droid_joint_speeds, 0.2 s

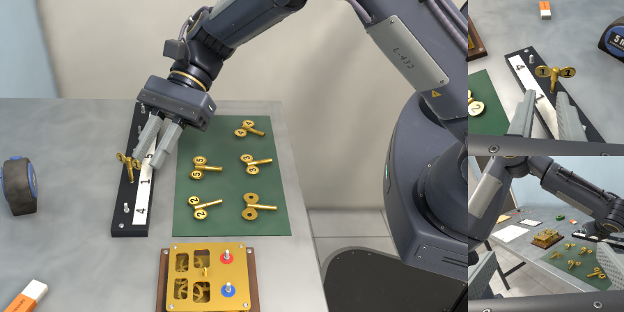R joints 12 -14 -4 145 72 73 56, 272 -75 240, 29 96 -7, 94 -29 -16, 110. L joints -10 50 4 90 -80 84 -45, 542 284 46, 15 82 -55, 98 -19 -3, 22. Torso joints 454. Base. Camera 265 748 510, 22 -72 -65, -94 -33 5

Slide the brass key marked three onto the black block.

[0.00, 0.00, 0.00, 0.00, 0.00, 0.00, 0.00, 0.00, 0.15, -0.39, 0.28, 0.22, 0.36, -0.27, -0.48, 0.80, 0.000, 0.000, 0.000, 0.00]
